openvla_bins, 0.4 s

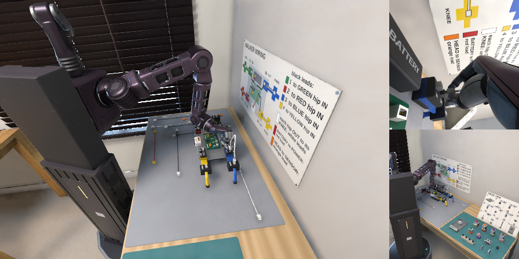R 154 77 773, 27 94 -18, 86 -33 -39, 0, tips 7 33 103, 14 47 105, 6 38 53, -8 36 47, -18 35 43. Base. Camera 646, -8 -80 -60

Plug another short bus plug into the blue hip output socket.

128 130 130 130 135 125 0 128 128 128 128 128 128 128 128 128 128 128 128 128 128 128 128 128 128
